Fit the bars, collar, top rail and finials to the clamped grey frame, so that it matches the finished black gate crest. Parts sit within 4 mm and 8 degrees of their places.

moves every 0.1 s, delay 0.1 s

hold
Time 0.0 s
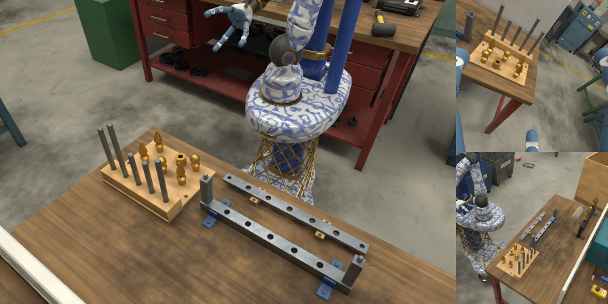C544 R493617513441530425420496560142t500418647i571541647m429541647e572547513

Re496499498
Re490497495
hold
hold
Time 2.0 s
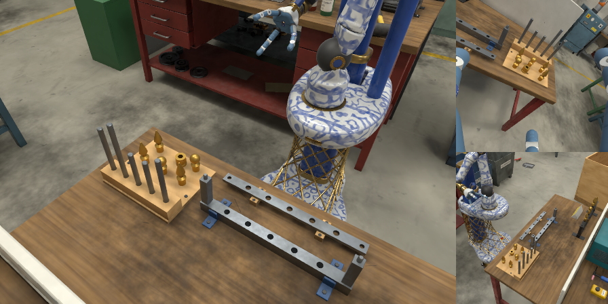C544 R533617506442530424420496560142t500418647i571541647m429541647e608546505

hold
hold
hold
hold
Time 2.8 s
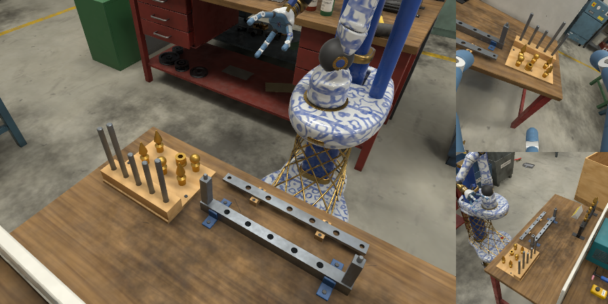C544 R526618504443535426422507563135t500425647i565538647m435538647e607545505

R456499476495510482500t500507500i491495500m509495500
R459497472494511483500t500505500i491495500m509495500
R462494467492511485500t500505500i491495500m509495500
R464492463491512486500t500506500i491495500m509495500
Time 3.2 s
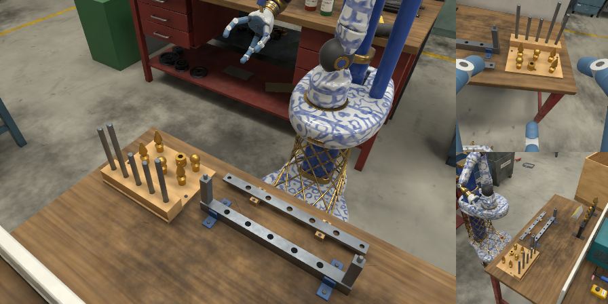C544 R508618492444544430436532570110t500435647i553531647m447531647e602544504

R470489460491512487500t500507500i497498500m503498500
R475487457490512487500t500508500i497498500m503498500
R479486455488512487500t500499500i497498500m504498500
R484485453487511488500t500509500i481489498m519489498
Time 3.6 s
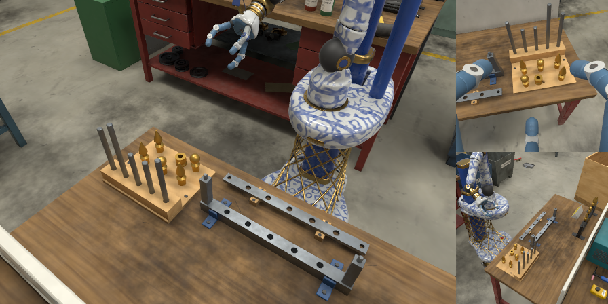C544 R495613474442546433458554573095t500444647i548527647m452527647e601544504

R490484452487511488500t500501500i499499500m501499500
R495484452487511488500i502501500m498501500
R500484452486511488500t500500499i508505500m492505500
R505483451485510487500
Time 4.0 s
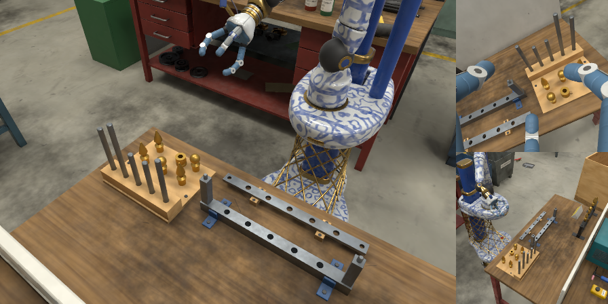C544 R491606452440544434482573565086t500445647i543525647m457524647e602544503

R510483452484509487500
R515484452484509487500
R518485456485509487500
R521486460486508487500
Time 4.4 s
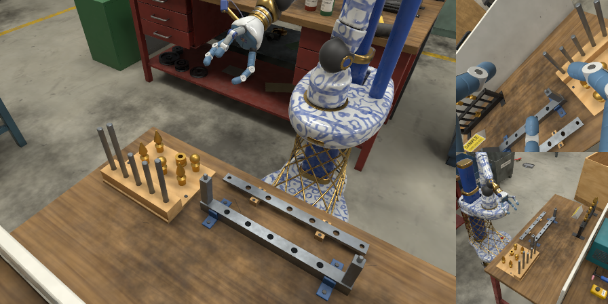C544 R496599431439541432507588547089t500447646i546526647m455526647e604545504

R519489469489506489500
R515492478491504492500
R508495489495502496500
hold
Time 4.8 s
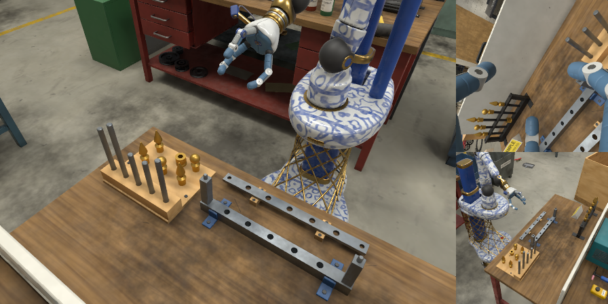C544 R504595418440540431524592532089t500447646i546527647m455526647e606545505

hold
R499500500500500500500
R499502500501500500500t500503500i498498500m502498500
R495509498507500502500t500509500i493496500m507496500
R489518496513501504500t500512500i490494500m510494500
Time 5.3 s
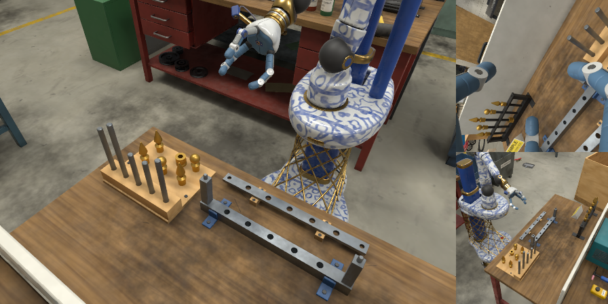C544 R504595418440540431525592532089t500448646i545526647m455526647e605545506

R485527494518501507500t500512500i490494500m510494500
R484533495522500510500t500512500i490494500m510494500
R485533496524498513500t500511500i490494500m510494500e469497487
R486531496523496514500t500510500i490494500m510494500
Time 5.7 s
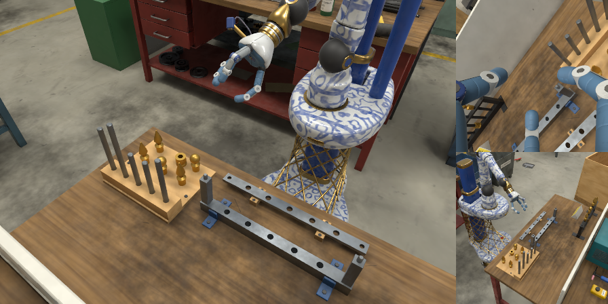C544 R497607416434550444516582555061t500463646i534519647m466519647e597543499

R488530497522495515500t500507498i490495497m509495497
R489528497521494516500t500501500i499500500m501500500
R489528497520492518500t500502500i497498499m503498499
R488529497519490518500t500512496i485491494m515491494
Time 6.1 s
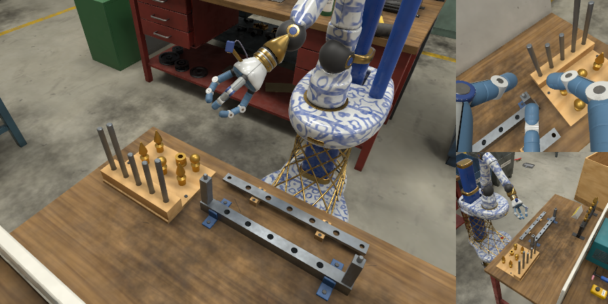C544 R491620415426551456494560580039t500472645i524514645m476514645e585543492

R486531495518488518500t500501500i499499500m501499500
R484533493516487519500i504502502m496502502
R480538490514486518500t500494503
R476540488513485517500
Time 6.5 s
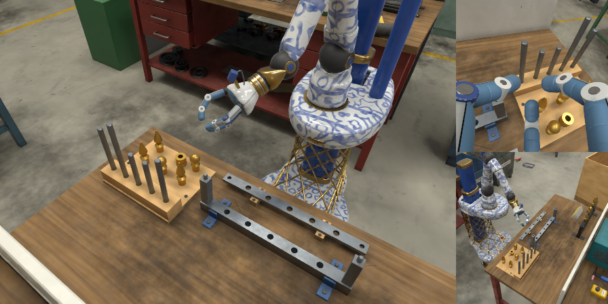C544 R485634413420541456466531589032t500475645i520511645m480511645e571546480

R474538487511485515500
R473534487509486512500
R476524488506490508500
R480513490503495505500
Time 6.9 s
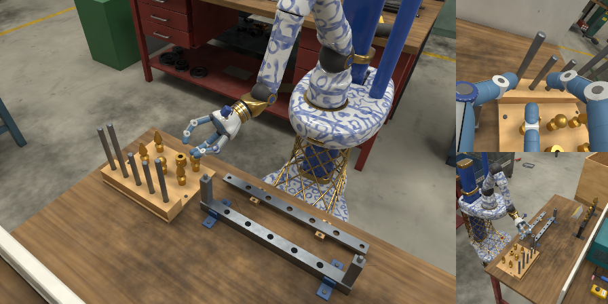C544 R474651407423531445443506582038t500473647i524513646m476513646e550558467

R489504494502498502500
R496501498
R499499500500500500500
hold
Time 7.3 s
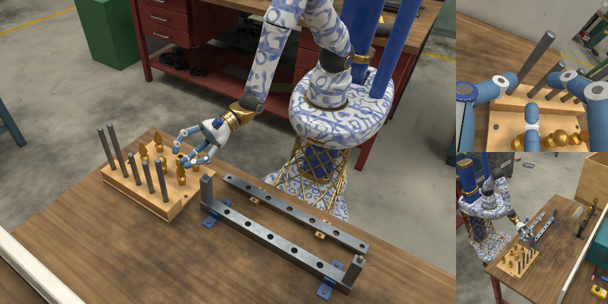C544 R469654404424530442439500579038t500473647i524513646m476513646e544563465

hold
hold
hold
R500499500
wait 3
R493500495
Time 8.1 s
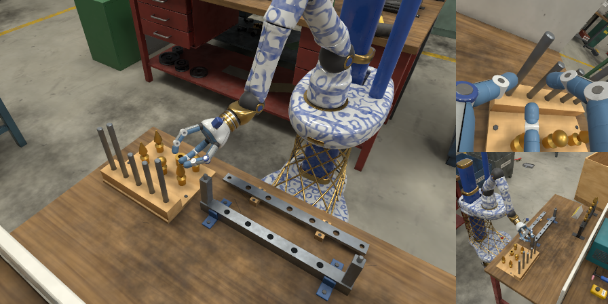C544 R468654403424530442439500580038t500473647i524513646m476513646e545563465

R485501489
R481501487
R481501487
R483501488
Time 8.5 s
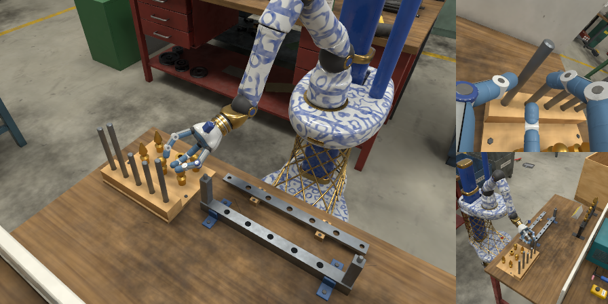C544 R462654399424530442439500580038t500473647i524513646m476513646e542565463

R486503490
R488502491
R490502492
R494501495
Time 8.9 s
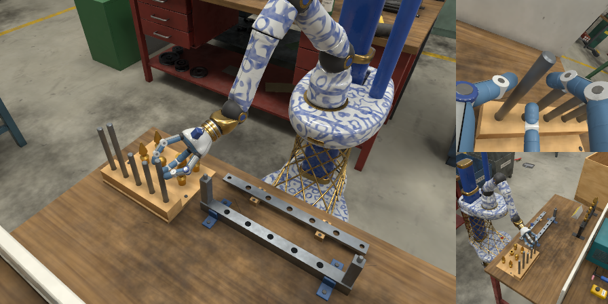C544 R456655394424530442439500580038t500473647i524513646m476513646e539569461

hold
R500500500
hold
Rt500503500i498499501m502499501
Rt500505500i496498501m504498501
Rt500505500i496498500m504498500
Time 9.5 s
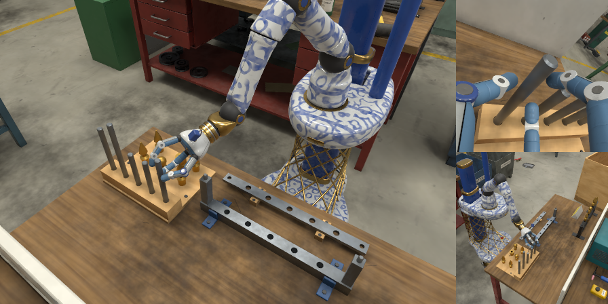C544 R455656393424530442439500580038t500474647i524513647m476513646e538570460

Rt500505500i495497500m505497500
Rt500505500i495497500m505497500
Rt500505500i495497500m505497500
Rt500506500i494497500m505497500
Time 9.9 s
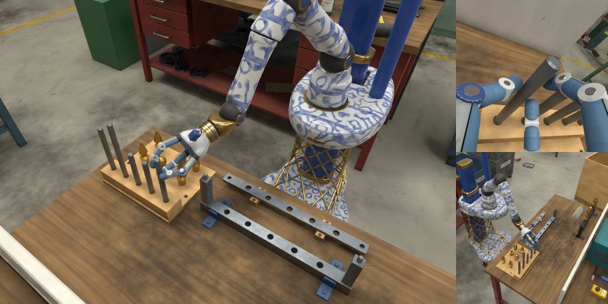C544 R455656393424530442439500580025t500480647i518510647m482510647e538570460

Rt500503498i496498498m504498498
Rt500508495i490494494m510494494
Rt500513493i485490490m515490490
Rt500515493i485489491m514489491
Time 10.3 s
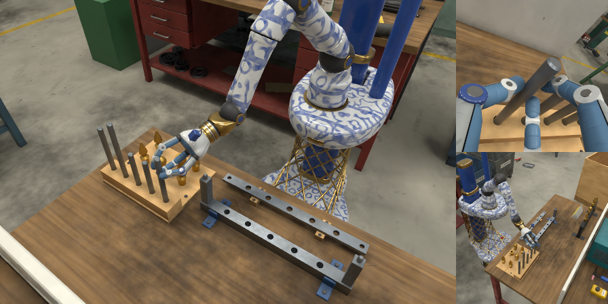C544 R455656393424530442439500580018t500482646i514509646m487509646e538570460

Ri489489493m509490494
Rt500515493i493490495m506490496
Ri494489495m505490496
hold
R500498500t500515493i495488494m504489496
R500488500
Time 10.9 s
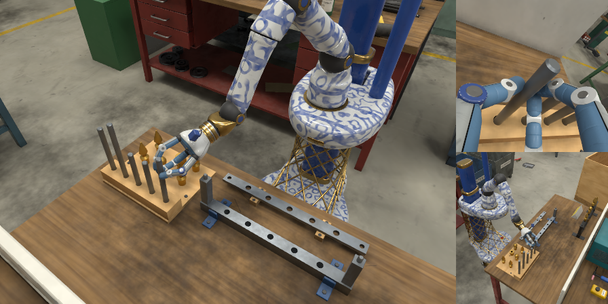C544 R455656393424530442439500580011t500482646i509508644m492508644e538570460

R500476500
R501470500499499501500t500516492i496488495m503489496
R503470499
R511476495500498500500
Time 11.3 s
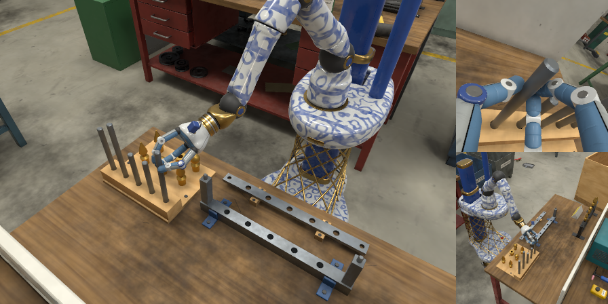C544 R455647393424530442439500579011t500481647i509507644m491507644e542565463

R521483490500496500500i497488496m502489497
R530486485500495500500
R537486481500494500500
R541487479500493500500i498488496m501488497
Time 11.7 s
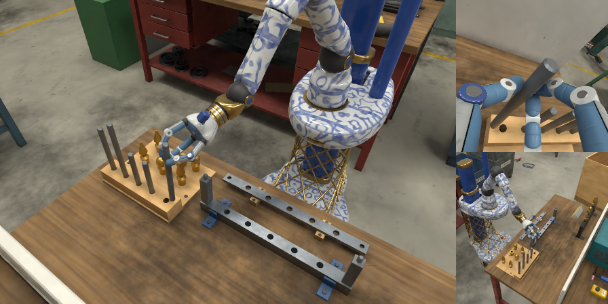C544 R463639389428530438435500576011t500481647i509506644m491507644e549559466

R543489480501492500500
R544491481501491500500
R544494481500490500500
R544499482500488500500t500518491i499488496m501489497
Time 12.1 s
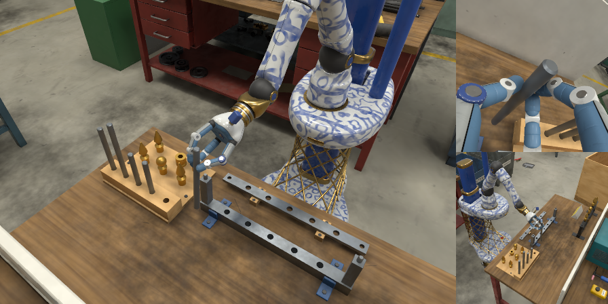C544 R483634380435531430426499568012t500481647i509506644m491506644e557555467

R545503483501487500500
R545506484501488500500
R544508483500490499500
R544508482500491499500
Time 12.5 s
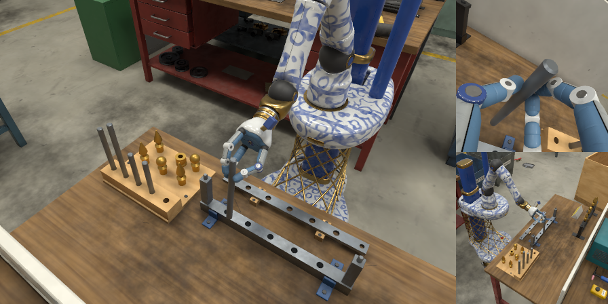C544 R503636372449531420416498554012t500481647i509506644m491506644e561553468

R544508482501492500500
R544507481500493500500
R544507481500493500500
R541507481500494500500
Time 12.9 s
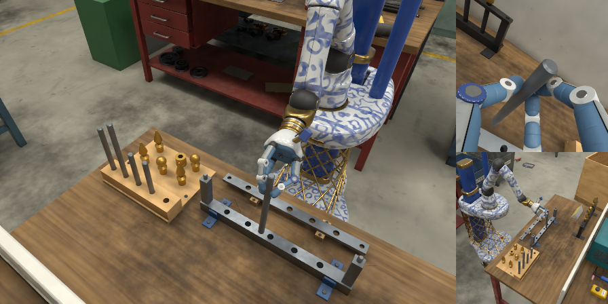C544 R523639363459532415410499543012t500481647i509506644m491506644e564554463

R536507483500495500500e509504486
R526510488501496500500
R515511494500497500500
R506508498
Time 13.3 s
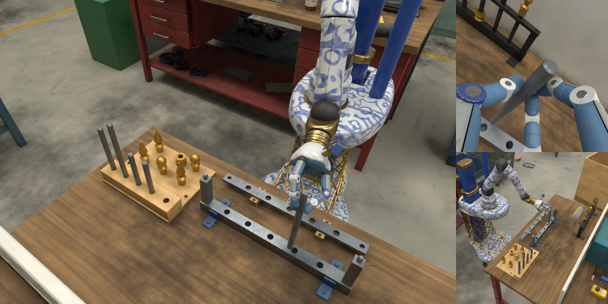C544 R539643356465532412407498536012t500480647i509506644m491506644e567556457

R501502500500499500500
hold
hold
R500500500
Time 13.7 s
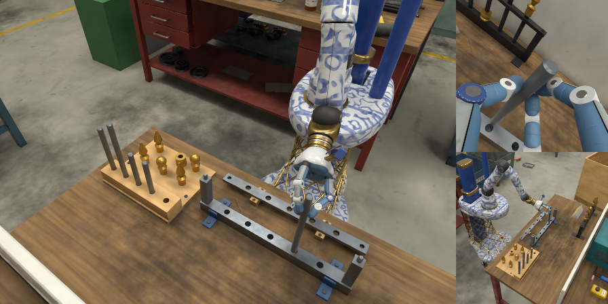C544 R541646355467532411406498534012t500480647i509506644m491506644e566557456

R501501501
R502502503
R502503504
R502503503
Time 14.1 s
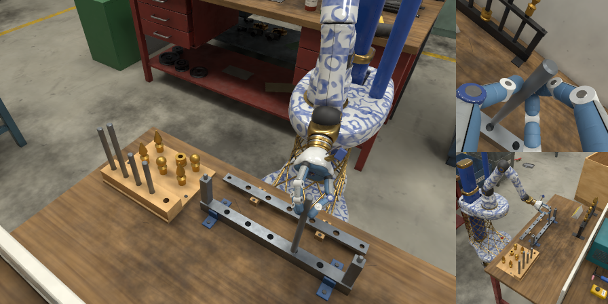C544 R541646356467532411406498534012t500480647i509506644m491506644e566557455

R502503503
R502503503
R502503502
R501504501
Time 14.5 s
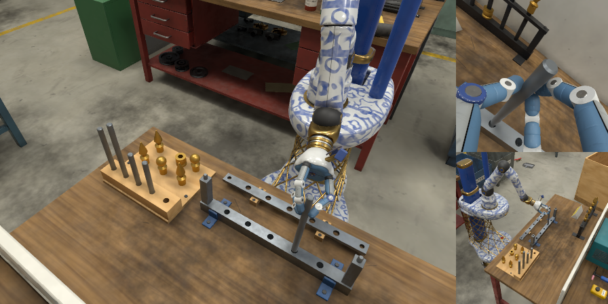C544 R542648357467532411406498534012t500480647i509506644m491506644e566558455

R500504501
R500504501
R500504500
R499504499501500499500
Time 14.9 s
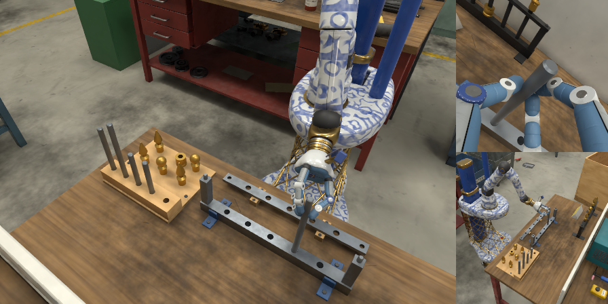C544 R542650357467532411406498534012t500480647i509506644m491506644e565559453

R499504499
R499503499501500499500
R499503498501500499500
R499503499501500499500t500519490i500489496
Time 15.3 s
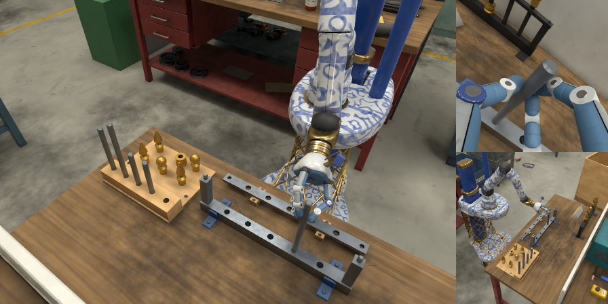C544 R542652357467534412406499534012t500480647i509506644m491506644e564560452

R499504499501500499500
R499504499501500499500
R499504499501500499500
R499503499501500499500
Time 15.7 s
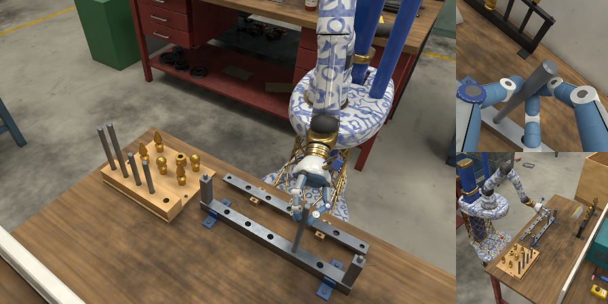C544 R541655356468536412406500534012t500481647i509506644m491506644e564561451

R499502499
hold
hold
R500499500
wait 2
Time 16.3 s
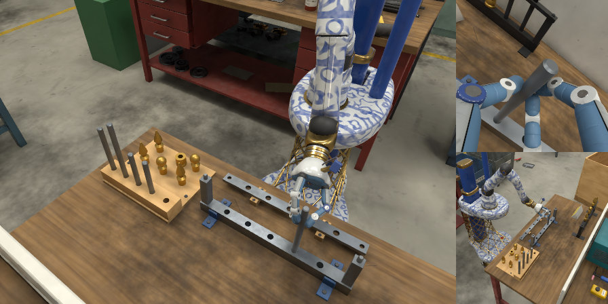C544 R541656356468537413406500534012t500481647i510506644m491506644e563561451

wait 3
R500500500t500511495i499495498m501496498
Rt500501500i500499500m500499500
Rt500499500i501500500m499500500
Rt500499500i502500500m498500500
Rt500499499i502501500m497501500
Rt500498499i503501500m497501500
Rt500495500i508504501m491504502
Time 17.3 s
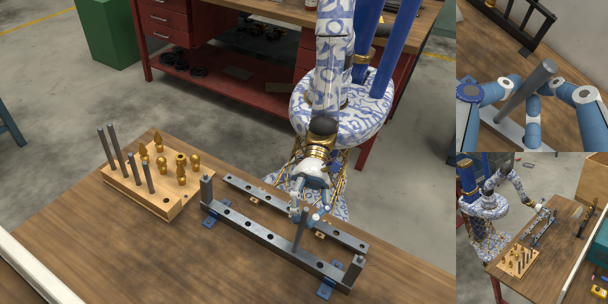C544 R541656356468537413406500534016t500478647i511508644m490508644e563561451

Rt500496500i508504501m491504502
Rt500499500i507503502
Rt500501500m496502501
hold
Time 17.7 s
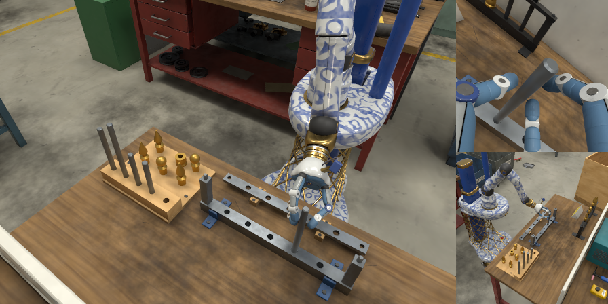C544 R541656356468537413406500534031t500474647i519511646m481511646e563561451

Rt500501500
hold
hold
hold
